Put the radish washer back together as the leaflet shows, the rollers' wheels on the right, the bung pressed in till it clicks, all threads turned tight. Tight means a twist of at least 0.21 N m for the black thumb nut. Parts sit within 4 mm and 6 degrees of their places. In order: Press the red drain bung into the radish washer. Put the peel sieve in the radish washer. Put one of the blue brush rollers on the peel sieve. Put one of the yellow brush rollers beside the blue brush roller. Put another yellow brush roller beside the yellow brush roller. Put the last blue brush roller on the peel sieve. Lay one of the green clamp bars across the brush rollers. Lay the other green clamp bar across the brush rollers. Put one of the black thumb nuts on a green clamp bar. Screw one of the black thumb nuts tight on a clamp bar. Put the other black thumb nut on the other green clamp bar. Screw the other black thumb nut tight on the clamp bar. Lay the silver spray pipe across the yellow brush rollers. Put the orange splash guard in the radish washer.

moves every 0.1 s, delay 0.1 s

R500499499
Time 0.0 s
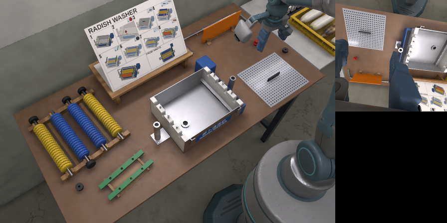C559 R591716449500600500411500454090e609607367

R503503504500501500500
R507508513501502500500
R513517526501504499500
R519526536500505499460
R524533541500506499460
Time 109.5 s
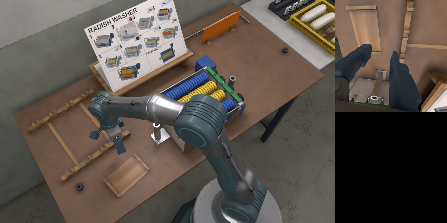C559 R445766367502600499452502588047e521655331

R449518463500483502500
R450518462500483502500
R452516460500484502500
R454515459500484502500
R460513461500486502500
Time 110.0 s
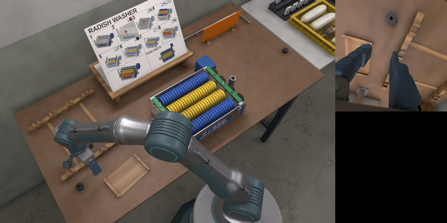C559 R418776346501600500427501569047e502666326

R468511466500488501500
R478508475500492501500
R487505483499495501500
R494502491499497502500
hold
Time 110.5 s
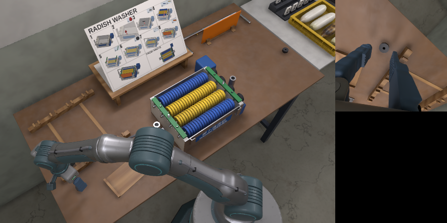C559 R405781332501600500417500556047e491675319

hold
hold
hold
hold
R502498501
R503498501
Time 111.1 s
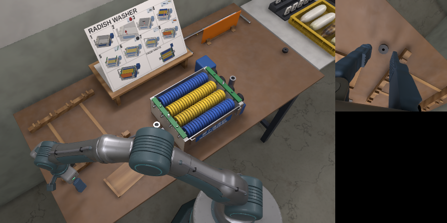C559 R405781332499600500417499555047e491675319

hold
hold
hold
R502509499
R503519498500499499500
R503523497
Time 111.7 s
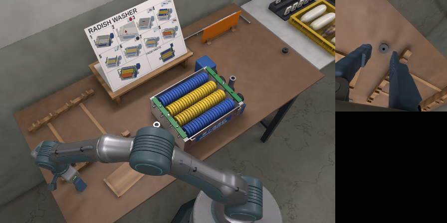C559 R406782332499600500417499555047e491675319

R503521497
R504517498
R504512498
R503506499
R502501499
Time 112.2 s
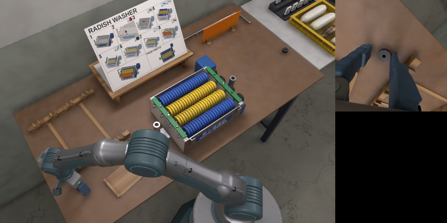C559 R407793331500600500416500554047e487679319

hold
hold
R501498500500500500480
hold
hold
hold
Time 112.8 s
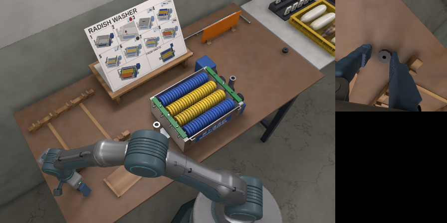C559 R407794331501600500416500554042e487679319

hold
R501498499500500500497
hold
hold
R501494500
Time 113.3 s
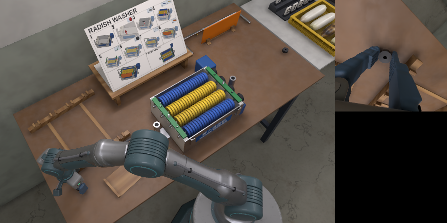C559 R407794331501600500416501554029e487679319

R501486500
R505480502500496500500
R511482506500490500500
R520483513500480500500
R532481520500468500500
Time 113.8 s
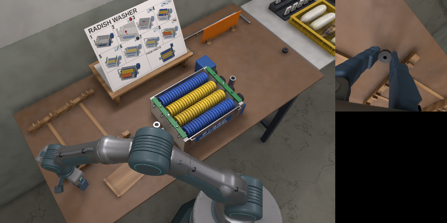C559 R410787333501600500411501545029e490675320

R540477525500460499500
R544476527499457499500
R545476526499456499500
R546476525499456499500
R546476524500456499500
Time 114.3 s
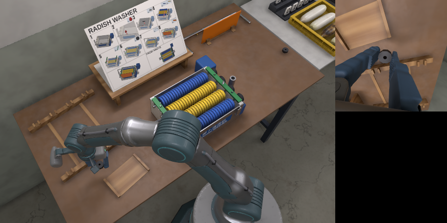C559 R431775347501600500404500472029e507662324

R546476524500456499500
R545477523500456499500
R545478522500456499500
R544479521500456499500
R543480520500457499500
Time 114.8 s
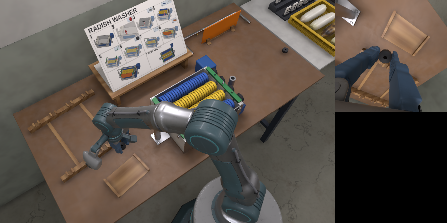C559 R454764360500600500455500411029e527651325

R541481520500457499500
R540482520500457499500
R539484519500458499500
R538486519500458499500
R536487519500458499500
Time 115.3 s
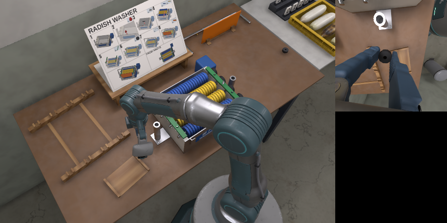C559 R475755371499600500532501405029e543646322

R534489519501458499500
R533490520501458499500
R532492520500458499500
R530495520500459499500
R529498520501459499500
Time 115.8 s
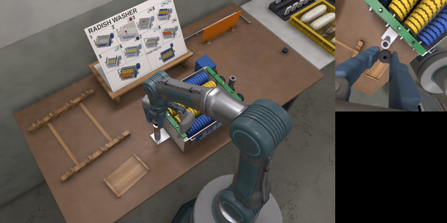C559 R492750382499600500590501456029e552644320

R527500519501462499500
R523502516500467499500
R517503513500474499500
R511503509500482499500
R507502505501490500500
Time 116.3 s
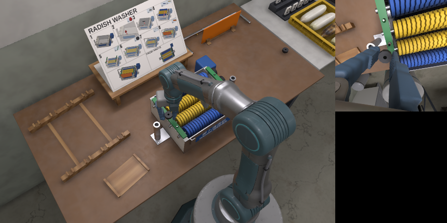C559 R504752391500600500599501514029e554644322

R503501501501496500500
hold
hold
hold
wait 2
R500499499
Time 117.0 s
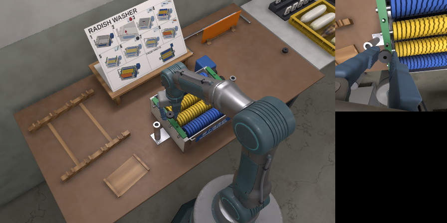C559 R505752392500600500598500520029e554644323

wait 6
R500499500
R500500502
R499501504
R499502505500500501500
R499502504
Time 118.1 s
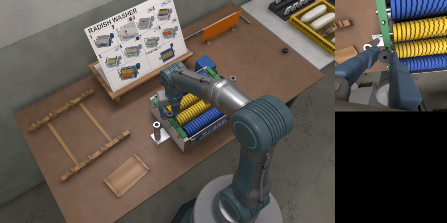C559 R504753393500600500598500520029e553644324

R500501504
R499501504
R499502504
R500503503
R501503501
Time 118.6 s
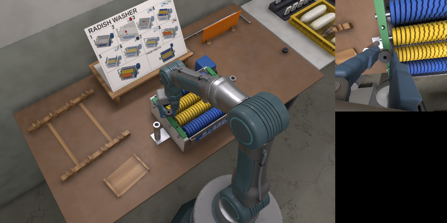C559 R503755396499600500598501520029e552645326

R501504499
R500504499
R500505499
R501505499
R501505499
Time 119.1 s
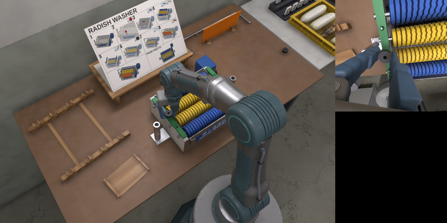C559 R503758396499600500598501520029e551645328

R501504499
R500503499
hold
hold
R501502498499511500500
R501502496499525501500
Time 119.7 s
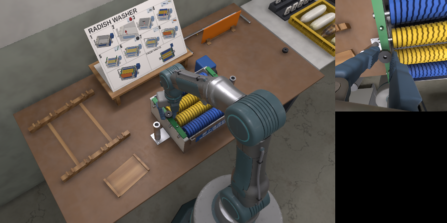C559 R503759396499600500598501520029e550646328

R500503495500540500500
R499502494500551500500
R498502493500557500500
R496502494500559500500
R495502495499560500500
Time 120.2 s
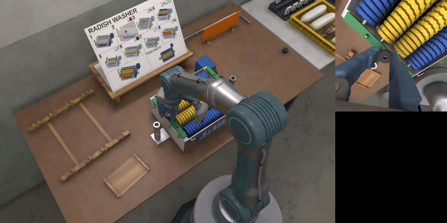C559 R502759393498600501585502448029e551645327

R495502496499560501500
R494502498499560501500
R494502500499560500500
R494502501500560500500
R495502503500560501500
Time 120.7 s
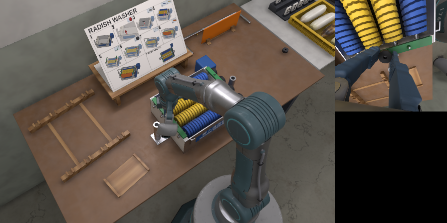C559 R499759392500600501492501400029e550645327

R496502504500560501500
R497502505500560501500
R498502506500560501500
R500502506500560501500
R501502507500560501500
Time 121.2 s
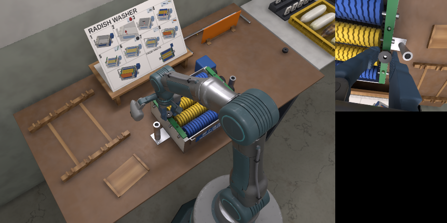C559 R496759394501600501407501462029e547646330

R503502506500560501500
R504501506501560500500
R506501505501560500500
R507501504501560500500
R508501502500560500500
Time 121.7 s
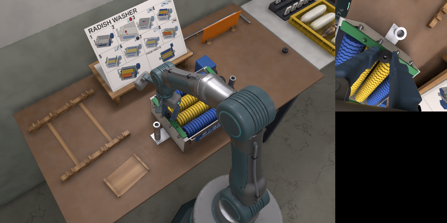C559 R497759398501600499425501566029e546647332

R508501501500560500500
R508501499501560500500
R508501498501559500500
R507501496500555500500
R506501496500545499500
